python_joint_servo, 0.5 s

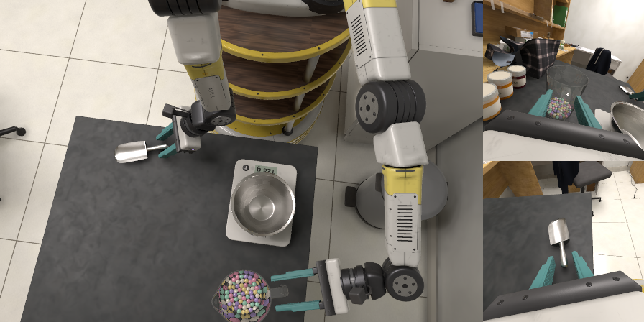R joints -12 55 -5 125 -97 45 -3, 515 -239 750, 20 -60 -77, -95 -31 0, 41. L joints 18 88 5 24 59 78 67, 848 108 846, 26 -91 -33, -96 -27 0, 52. Camera 807 10 1745, -27 -3 -96, -13 99 1
right.servo_j([-0.204, 0.956, -0.081, 2.183, -1.688, 0.777, -0.057])
right.gripper.move(0.041)
left.servo_j([0.312, 1.543, 0.079, 0.425, 1.032, 1.370, 1.172])
left.gripper.move(0.052)

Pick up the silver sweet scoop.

right.servo_j([-0.201, 0.964, -0.083, 2.179, -1.697, 0.776, -0.051])
right.gripper.move(0.001)
left.servo_j([0.311, 1.544, 0.079, 0.421, 1.032, 1.372, 1.176])
left.gripper.move(0.012)
